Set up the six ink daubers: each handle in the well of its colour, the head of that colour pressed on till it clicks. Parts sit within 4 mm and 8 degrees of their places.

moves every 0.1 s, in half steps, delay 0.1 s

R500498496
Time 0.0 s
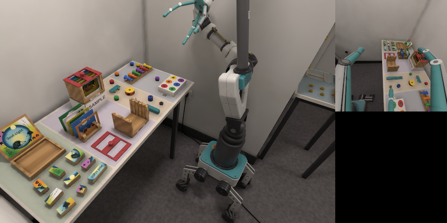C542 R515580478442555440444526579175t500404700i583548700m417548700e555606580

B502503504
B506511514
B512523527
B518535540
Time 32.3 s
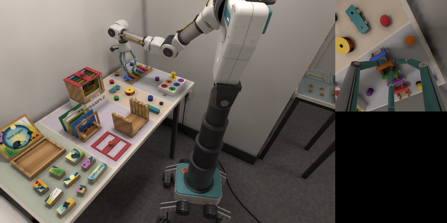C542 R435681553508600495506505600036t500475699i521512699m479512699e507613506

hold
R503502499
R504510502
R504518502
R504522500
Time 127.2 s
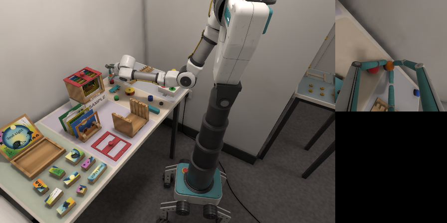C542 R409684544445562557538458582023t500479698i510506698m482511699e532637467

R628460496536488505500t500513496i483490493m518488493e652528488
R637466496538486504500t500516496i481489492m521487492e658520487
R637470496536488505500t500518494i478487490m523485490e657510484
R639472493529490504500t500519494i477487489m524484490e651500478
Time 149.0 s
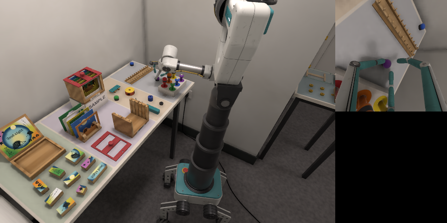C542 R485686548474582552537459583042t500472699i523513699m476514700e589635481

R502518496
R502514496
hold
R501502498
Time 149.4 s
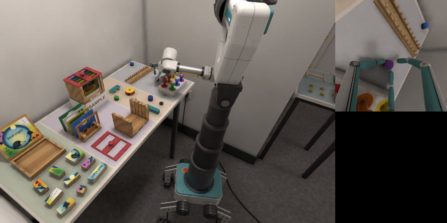C542 R485689548474582552537459583042t500472699i523513699m476514700e589635481

hold
hold
Rt500505500i496498500m504497500
hold
Rm504497500
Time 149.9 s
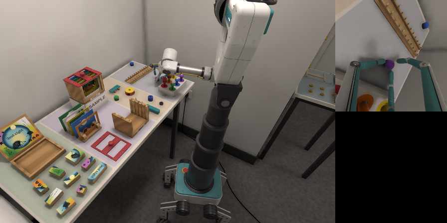C542 R485689548474582552537459583035t500476699i520512699m479512699e589635481

Rt500505500i497498500m504498500
Ri497498500m504498500
Rt500505500i497498500m504497500
Rt500499500i497498501m500499500
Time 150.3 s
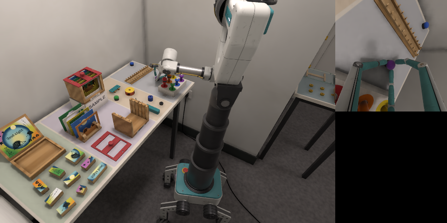C542 R485689548474582552537459583028t500480700i517510699m482511700e589635481

Ri497498501
Ri496498500
Ri495497500
Rt500505499i494497498m507496498
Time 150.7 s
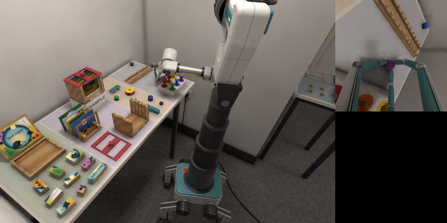C542 R485689548474582552537459583027t500478700i514508700m481511700e589635481

Rt500515496i482490493m519489493
Rt500523491i473484486m529483487
Rt500519493i476486489m525486490
R501486498500502500500m524485490
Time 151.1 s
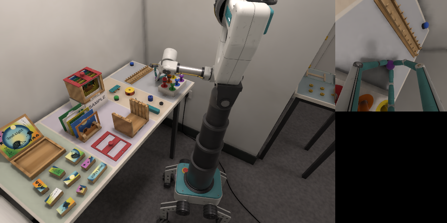C542 R485689548474582552537459583022t500481698i511507699m484511699e589635481

R502464496e497498510
R504432493505506498500i479486490e491500509
R510402489512510495500m524484490e482504504
R516390481521516490500e474510493
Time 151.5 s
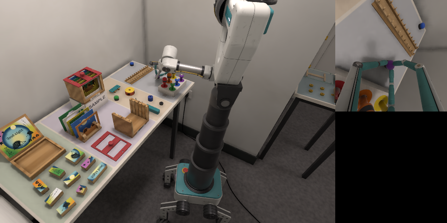C542 R486681547476581554539457581021t500481698i510507698m484511699e589635481

R524394474530520486500e469512486
R541408469533524483500t500520493i477485488m526481487
R564420463530526486500t500523492i473484487m530479486
R593436460517528493500t500525490i471482484m533477483e529496456
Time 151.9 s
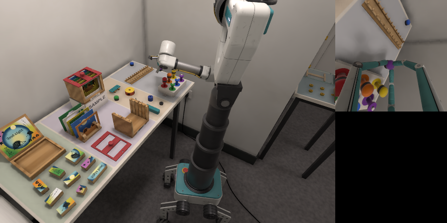C542 R493665544489572568544442568020t500482698i510506698m484511699e585637477

R616456458501528503500i471482485e563484447
R627478462486526511500t500518494i478488489m525487488e587472441
R627496466477522515500i477488489e601462435
R613508473476518517500t500491505i507506506m495506505e597458438
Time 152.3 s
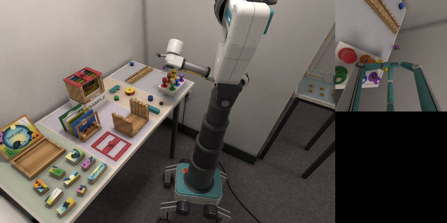C542 R512660538496575566556446563000t500493695i501500695m494501696e597633468

R577508481483512511500t500496504i504503505m498503504e569468457
Ri502502504m500502503
Rt500503501i498499501m503498501
Rt500504500m504498500
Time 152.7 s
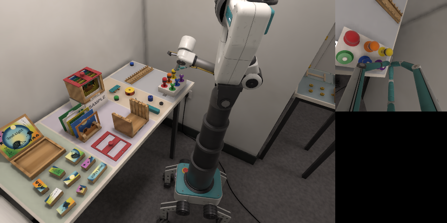C542 R522662536496579561561454564003t500489699i504502700m493504700e606629462

Rt500505500m505497500
Rt500505500
Rt500505500
Rt500505498i493496497m508496496
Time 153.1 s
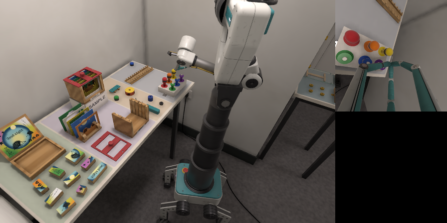C542 R522662536496579561561454564000t500493700i505502700m494503701e606629462

Rt500505498i492496497m509495496
Rt500505498
Ri492496497
R498498499
R484492510504500502500t500499499i498499498m503499498
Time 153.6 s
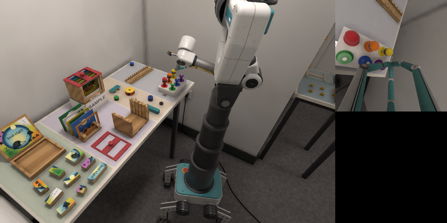C542 R522662536496579561561454564000t500494700i504502700m495502700e606629462

R464488522508498502500t500489500i509506499m491506499
R436490541514498503500t500481500i518511500m482510500e445526541
R413500556519498503500t500482500i518511500m482510500e430532554
R393508569522498505500t500490500e417532561
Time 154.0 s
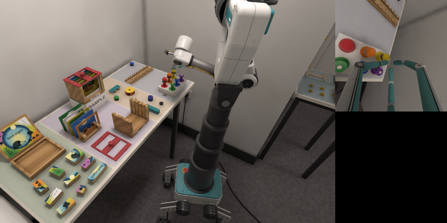C542 R513660542494575565562451562034t500476700i519511700m480511700e599633467

R385516576524498506500e413528561
R382520577524496506500m499501500e413522559
R382522577521496506500e416518558
R382524577519494507500e418512559
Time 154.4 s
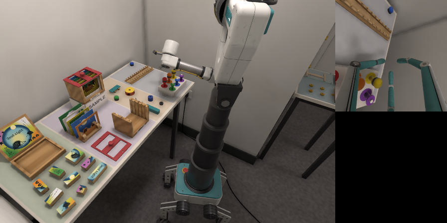C542 R494663555492566575562445556042t500473700i524514699m476513699e584637476

R384524577515492510500e420508560
R384524577511490510500e422502559
R384524577505488512500e424498560
R384524577499486511500e423492562
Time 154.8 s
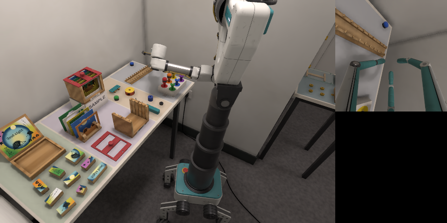C542 R475667568485560578563444554042t500473700i524514699m476514699e570638486

R384524577494482512500e425488563
R386526577491480513500e429484565
R388528578486478515500e430478565
R393532573486480515500e434476563
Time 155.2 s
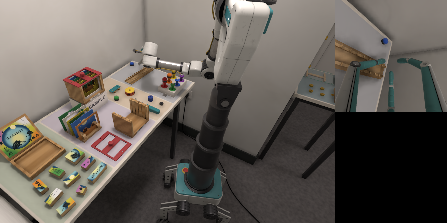C542 R455672580474562574560451563042t500473700i524514699m476514699e558636495

R401534570486480515500
R417540561489482512500
R434540549490484511500
R458536534494490508500
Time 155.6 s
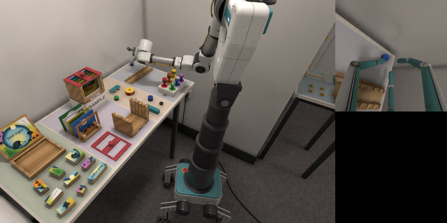C542 R440678590464565567557459571042t500473700i524514699m476514699e550633502

R474528520497494505500
R488520510
R495510504501498503500
hold
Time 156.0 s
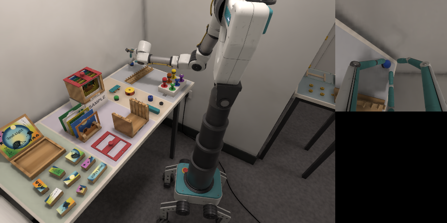C542 R435683593460565564556462574042t500473700i524514699m476514699e545631504

hold
hold
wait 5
R499504502
R497514505
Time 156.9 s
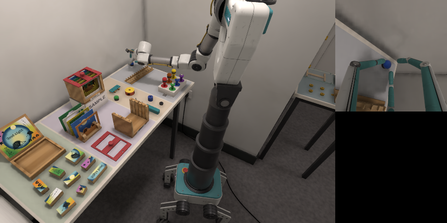C542 R435684594459565564556462574042t500473700i524514699m476514699e545631504

R495522509
R495526509
R496522507
R497516505
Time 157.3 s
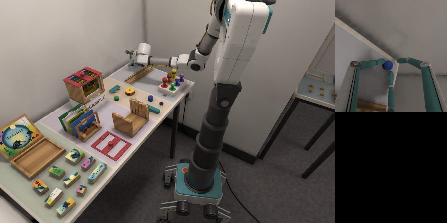C542 R434688595459565564556462574042t500473700i524514699m476514699e543631504

hold
R500502500
hold
hold
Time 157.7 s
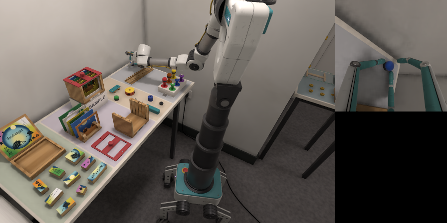C542 R434690596459565564556462574042t500473700i524514699m476514699e542631504

hold
Rt500503500i498499500m502499500
Rt500505500i496498500m504498500
Rt500505500m504498500
Rt500505500i497498500m504498500
Rt500505500i497498500m504497500
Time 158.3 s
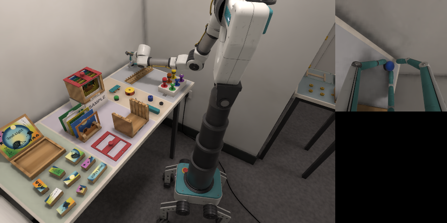C542 R433690596459565564556462574034t500478700i520512699m480512700e542631504

Rt500500499i497498500m500499500
Rt500499500i497498501
Ri497498501
Ri496498500
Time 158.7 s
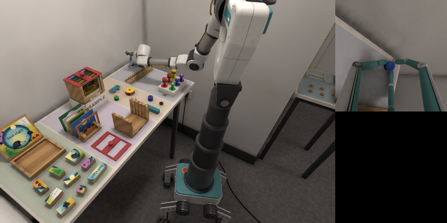C542 R433690596459565564556462574031t500478699i517510699m480512700e542631504

Ri495497500
Ri495497500
Ri495497500
Rt500504499i496498498m505497499
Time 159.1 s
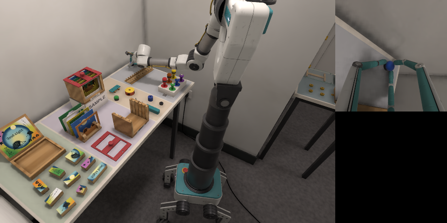C542 R433690596459565564556462574027t500477700i512507700m479512700e542631504

Rt500510497i490494495m512494496
R502494496t500514495i486492493m517491494
R506480492t500515495i483490492m519489493e511496510
R514462482i483490493m518488493
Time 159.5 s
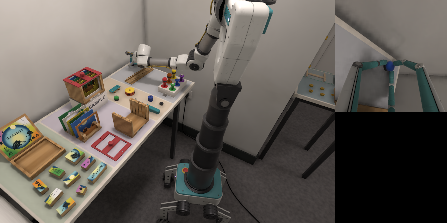C542 R434689596459565564556462574023t500480698i510506699m482512699e542631504

R532448465503500499500m518487493
R548442441505500498500
R568446420507502499500
R581452409509504500500t500514496i482490493m519486493e593526451
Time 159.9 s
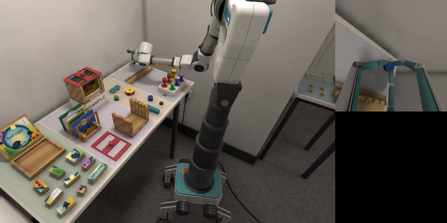C542 R440681588459564566555460573023t500480699i510506699m481512699e552633502

R591458403510504503500t500516495i480488491m522484491e603522445
R595462403510502503500t500518494i478487490m524483490
R599460404511502505500t500519494i477486489m526483489
R599458407512502508500e617504430
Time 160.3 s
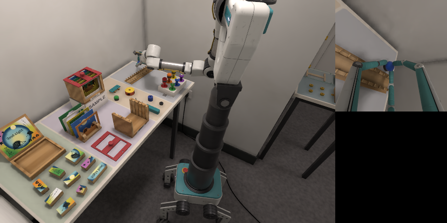C542 R455675573459560569557457570022t500480698i509506699m481511699e569636492

R603458409511502513500i477487489m526482489e622496425
R604456412513500514500e625488423
R604458412512498515500e625478418
R603456413511498514500e624468415
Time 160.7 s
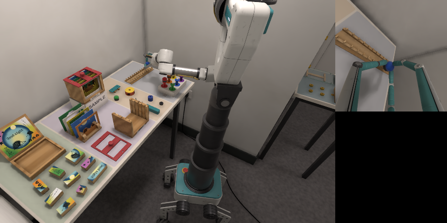C542 R471668559455552573560457567022t500480699i509506699m481511699e589635479

R605460414509498514500e622458416
R606462415506498510500e619448417
R607468414e615438420
R607474414498496499500t500516495i481489492m522484491e612428427
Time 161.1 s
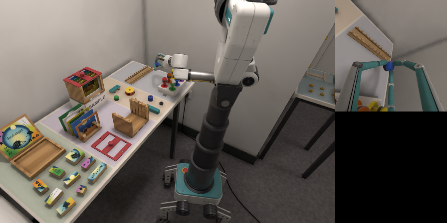C542 R488661546452547574562459567022t500480699i509506699m481511699e609628466

R606482415492496494500t500514496i484491493m519485492e607420440
R607488418486496488500t500513497i485491494m518486493e602414454
R602498424483494485500e594414470
R593508429481494481500e582418481
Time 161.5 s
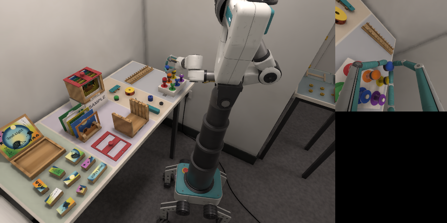C542 R506660532452554570558460571023t500480699i509506699m481511699e626614457

R578518441482494482500e564430490
R560526452485496486500e546446494
R542530467490498488500
R523528481
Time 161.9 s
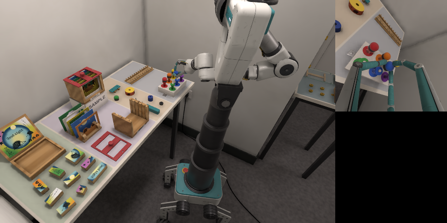C542 R517664524455563563553461576023t500480699i509506699m481510699e635604455

R510520489497500496500
R503512495
hold
hold
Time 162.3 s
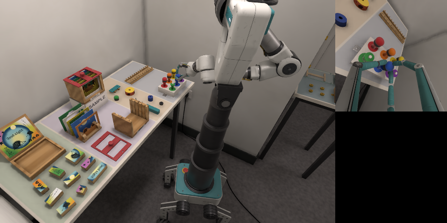C542 R519667523456565562552461576023t500480699i509506699m481510699e635604454

hold
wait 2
R496500500
R494500499
hold
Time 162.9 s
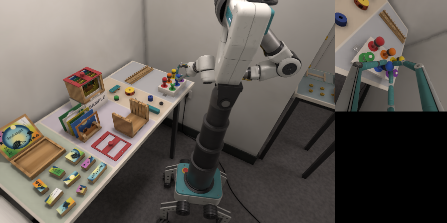C542 R519667523456565562552462576023t500480699i509506699m481510699e635604454

hold
hold
Rt499516495i484490493m521485492
R496500500t499520493i479488490m526482489
R495502502501500498500t499521493i478487490m526482488
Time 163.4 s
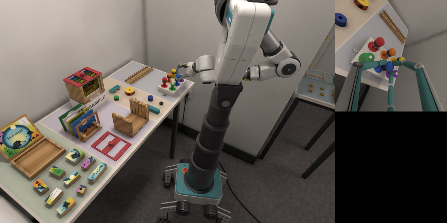C542 R518667523456565562552462576023t500480699i509506699m481510699e635604454

R495504502t499521493
R496506500t499520493m527481488
R496506498
R499506497
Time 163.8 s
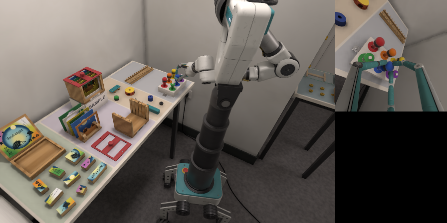C542 R518668523457565563552461576022t500480699i509506699m481510699e634605454

R499506497
R499508497
R498510499
R498512499
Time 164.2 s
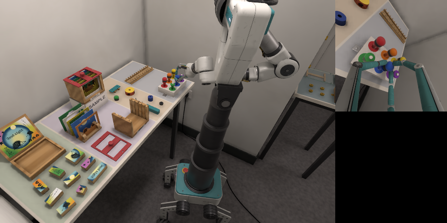C542 R518669523457565563552461576022t500480699i509506699m481511699e634606453

R498512499t499521493i476486489m528479487
R499514497t499524491i473483486m532477484e500500509
R499514497t499527490i469481483m535475482e500500509
R499516497t499528489i467481482m536473480
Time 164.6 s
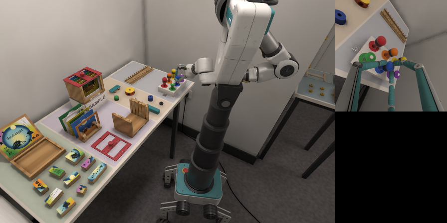C542 R518671523457564563552461576022t500481698i510506699m482512699e634606454

R498518499t499528490
R498522499t499527490
R501524498t499527490m533472482
R501526498i464479480m534476483
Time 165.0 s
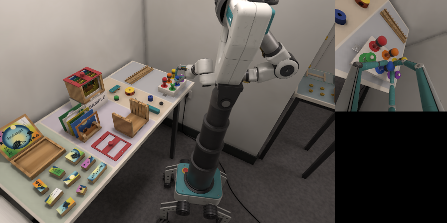C542 R517671523456564563552460576022t500482698i511507699m484514698e633606453

hold
R500524500
hold
hold
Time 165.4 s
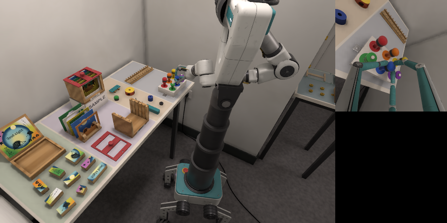C542 R517672523456563564552460576022t500484697i512508698m485516698e633606453

R502512501t500514495i479487491m519485492
R502504501t500501500i498499500m502499500
R502502501t500499500i500500501m499500500
R500500500t500499500i501500500m498500500
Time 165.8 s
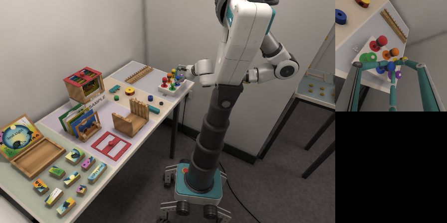C542 R518672523456564563552461576026t500482697i514509699m484517699e633606453

R500498500t500498500i500500499m498500500
R497492496t500498500i501500499m498501500
R495474493502496501500t500493501i507504500m494500500
R484452487504492502500t500492502i509505501m494499501e512488515
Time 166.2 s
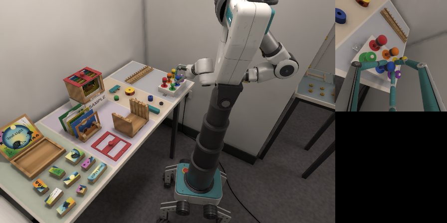C542 R518671523456565563552461576032t500478698i517510699m481517699e634606454

R460436477510484507500t500494502i507504501m496497501e510492516
R429434468516476513500t500498501e497506514
R400450458522470518500m500498500e479526505
R382470453525468522500e463542501
